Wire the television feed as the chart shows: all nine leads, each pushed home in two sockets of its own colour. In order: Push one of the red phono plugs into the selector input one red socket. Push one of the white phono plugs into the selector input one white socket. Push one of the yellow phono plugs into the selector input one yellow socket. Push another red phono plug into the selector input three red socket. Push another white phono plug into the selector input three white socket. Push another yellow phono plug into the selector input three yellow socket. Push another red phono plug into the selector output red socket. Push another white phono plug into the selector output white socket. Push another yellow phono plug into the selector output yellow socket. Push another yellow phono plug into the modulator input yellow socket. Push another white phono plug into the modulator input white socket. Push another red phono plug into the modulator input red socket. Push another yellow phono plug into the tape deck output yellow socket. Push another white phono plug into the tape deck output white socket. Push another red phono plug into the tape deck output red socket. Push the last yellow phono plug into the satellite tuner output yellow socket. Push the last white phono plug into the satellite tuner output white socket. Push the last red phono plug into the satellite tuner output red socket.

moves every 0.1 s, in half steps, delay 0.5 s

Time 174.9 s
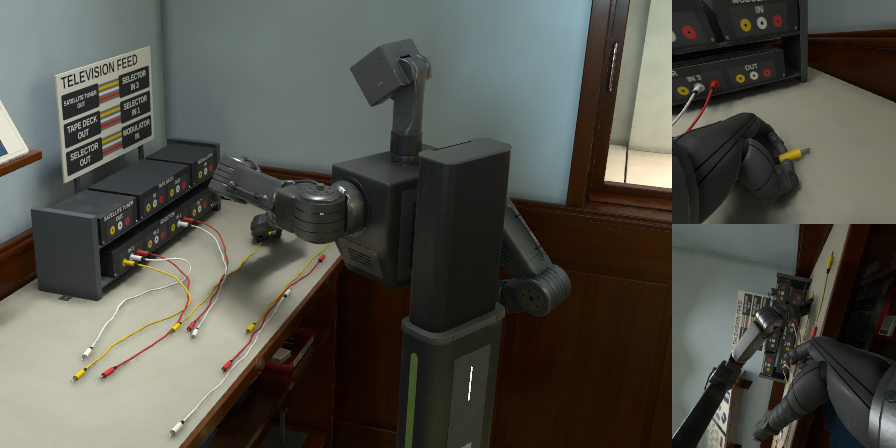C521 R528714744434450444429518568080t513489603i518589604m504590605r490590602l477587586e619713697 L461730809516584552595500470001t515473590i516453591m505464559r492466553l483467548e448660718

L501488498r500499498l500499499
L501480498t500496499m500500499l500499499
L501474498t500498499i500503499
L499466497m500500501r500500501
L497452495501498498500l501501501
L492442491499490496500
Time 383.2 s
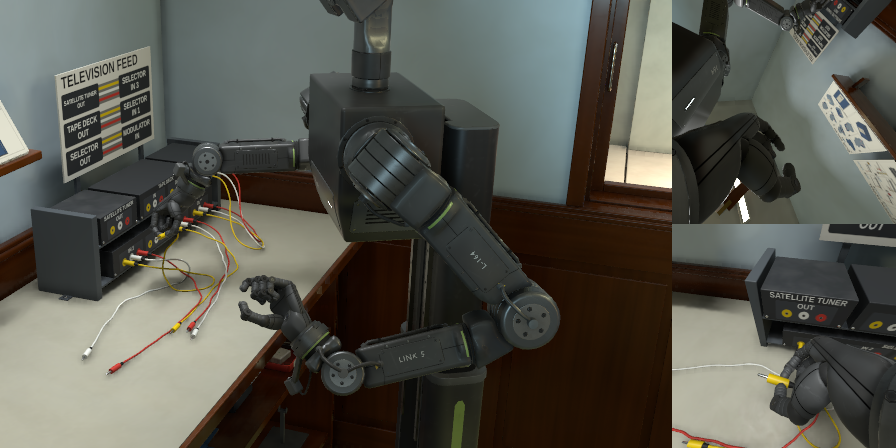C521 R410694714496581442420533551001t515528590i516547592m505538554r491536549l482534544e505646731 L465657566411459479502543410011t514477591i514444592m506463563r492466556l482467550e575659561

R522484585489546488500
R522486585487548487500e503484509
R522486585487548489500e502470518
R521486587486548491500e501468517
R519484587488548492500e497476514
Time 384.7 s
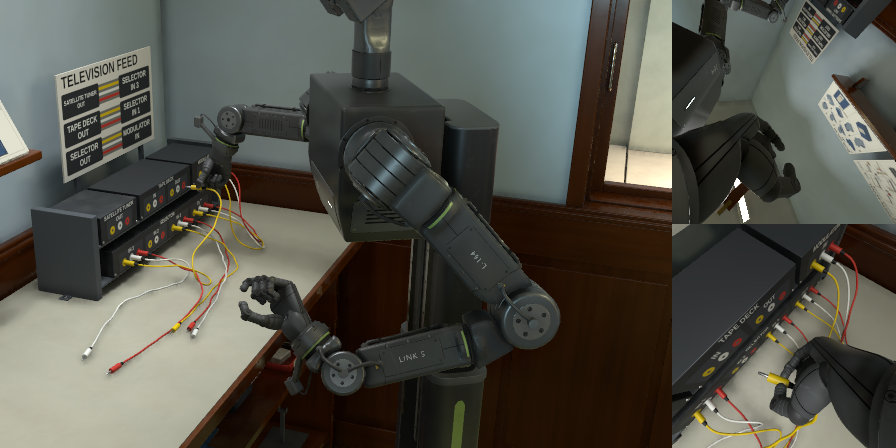C521 R421684769452569445503564577001t515528590i516547592m505538554r491536549l482534544e508636736 L465657566411459479502543410011t514477591i514444592m506463563r492466556l482467550e575659561

R466544512
R480534504
R489520501502502501500
hold
Rt500503499i500496498
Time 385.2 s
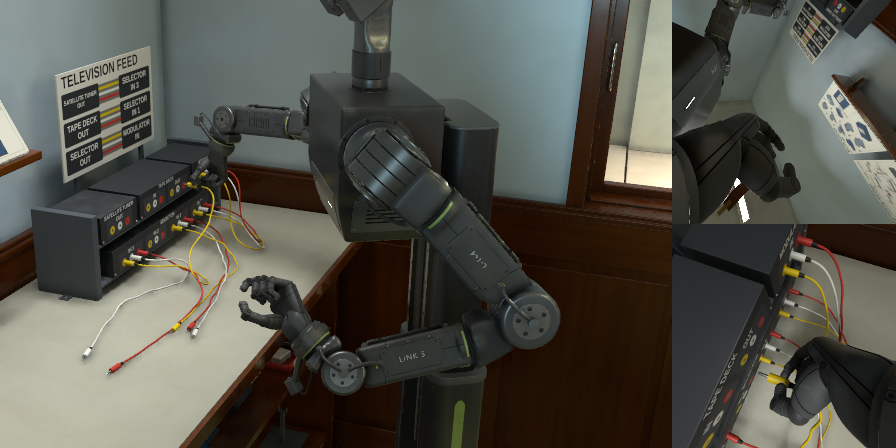C521 R415689782438564454525571565001t515528590i516547592m505538554r491536549l482534544e496634737 L465657566411459479502543410011t514477591i514444592m506463563r492466556l482467550e575659561

Ri500497499m500499501r500499501
Rm500499502l501500501
R501498498
R496498499m500500502r500500501
R490500499
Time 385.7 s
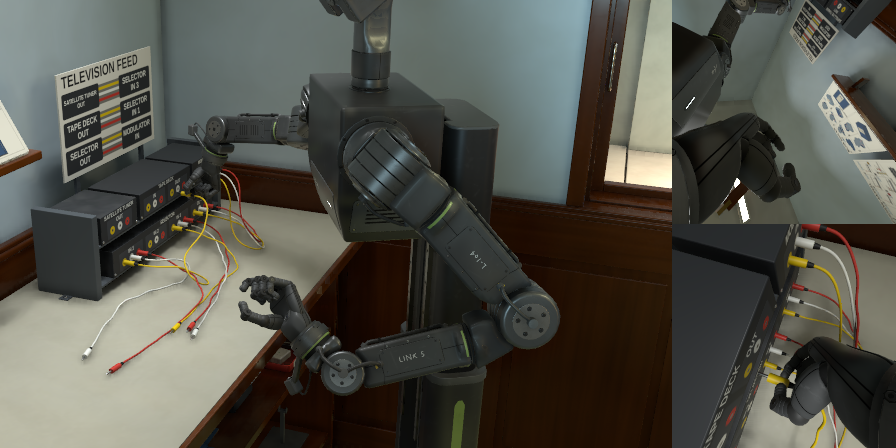C521 R411695783436563456527572564001t515528590i516547592m505538554r491536549l482534544e489635736 L465657566411459479502543410011t514477591i514444592m506463563r492466556l482467550e575659561

R485500499
R485500499
R487498500
R491498501
R493498502
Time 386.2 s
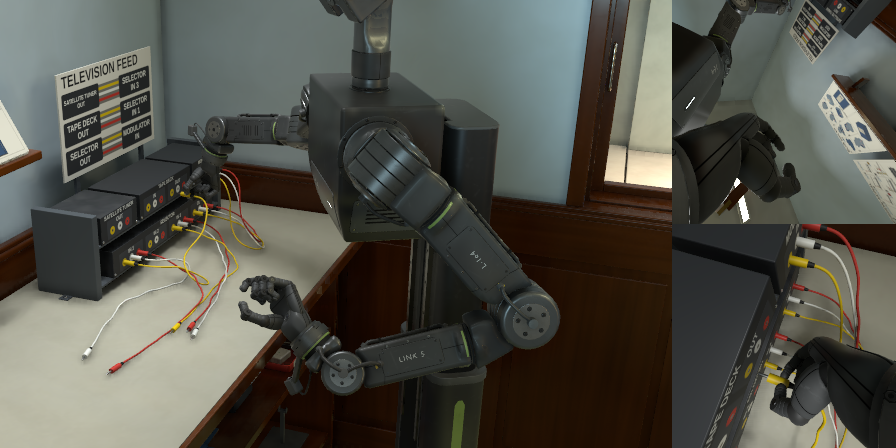C521 R411695783436563457527572564001t514528591i515547592m505537556r492535550l482534545e488635736 L465657566411459479502543410011t514477591i514444592m506463563r492466556l482467550e575659561

R494498500
R496498501
R496498499
hold
hold
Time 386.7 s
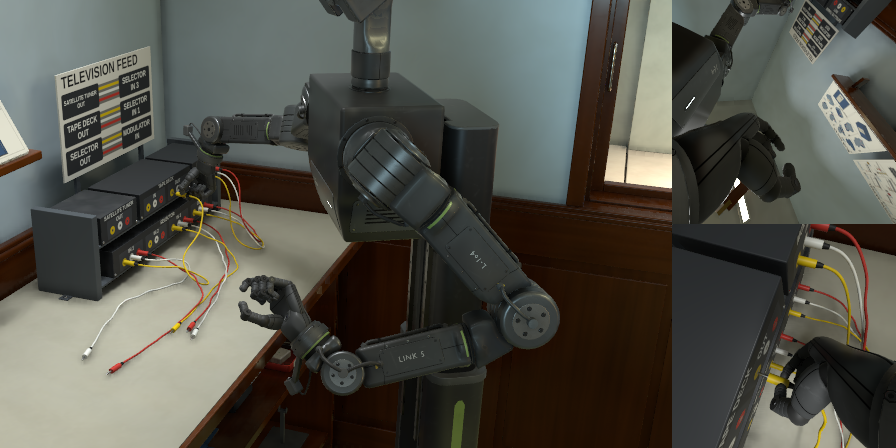C521 R408695784436563457527572564001t514528591i515547592m505537557r492535550l482534545e484635735 L465657566411459479502543410011t514477591i514444592m506463563r492466556l482467550e575659561

hold
R498498499501498498500t501504498i501495497r500500501l500500501
R498496499499496496500t502508497i502492495
R496494501t502512494i503488492m500500499r500500499l500500499
R496496501t502516492i503485490m500500498r500500498
R494496500t503516491
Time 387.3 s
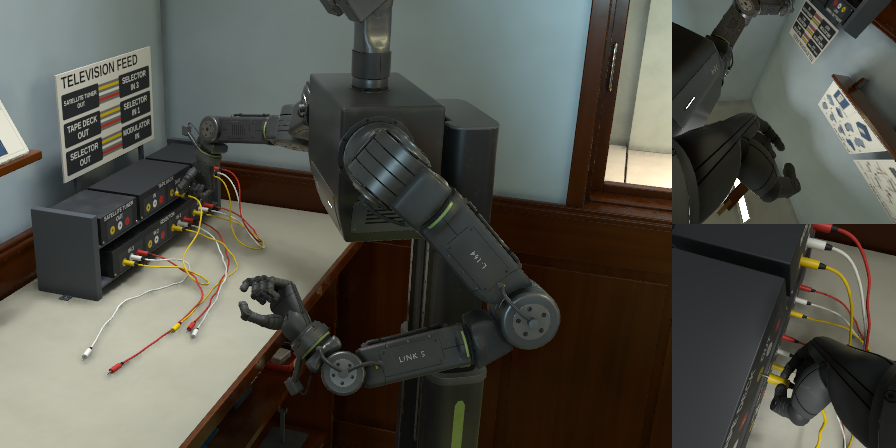C521 R407695784436563457527572564001t514528591i515547592m505537557r492535550l482534545e482635735 L465657566411459479502543410011t514477591i514444592m506463563r492466556l482467550e575659561

R491496501500498500500m500500498r500501498l500501498
R489496501m500501498
R489498501r500501498
hold
hold
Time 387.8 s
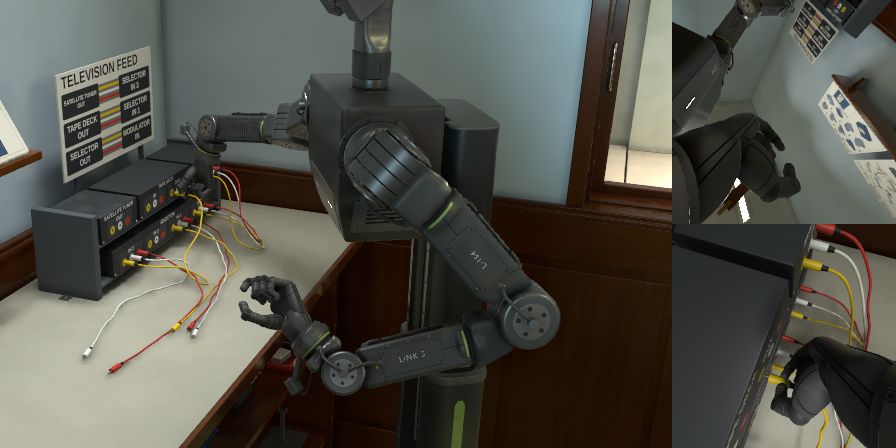C521 R407695784438564455528571564000t514529590i516546591m505537556r492535550l482534545e480634735 L466657566411459479502543410011t514477591i514444592m506463563r492466556l482467550e575659561

hold
hold
R498498499t505519488i504482487m500500499
R499498497t504516491i503485490
Rt501506497i501494497m500500499
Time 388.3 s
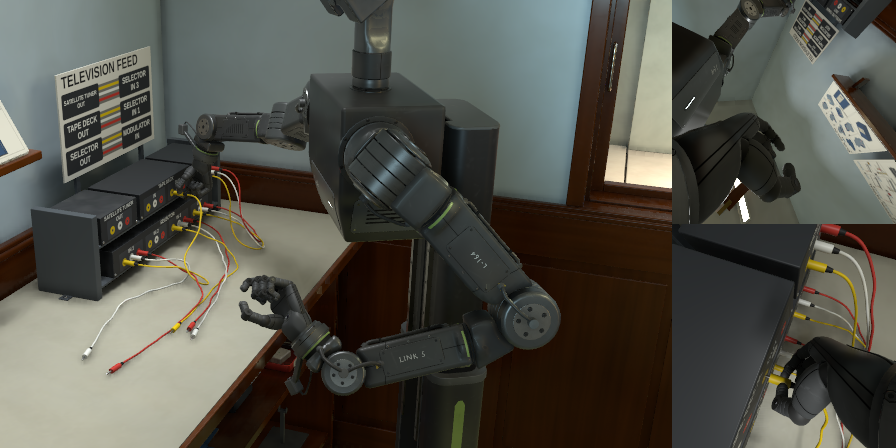C521 R406695785438564455527571564000t513529590i516546591m505538553r492536547l482535543e477634734 L466657566411459479502543410011t514477591i514444592m506463563r492466556l482467550e575659561

Rt500499500i500501500m500500501
Rt500498500m500500501
R499498497t500498500i500502500
Rt501498500i500502500
Rt500494501i499507500m500500501r500499501l500500501
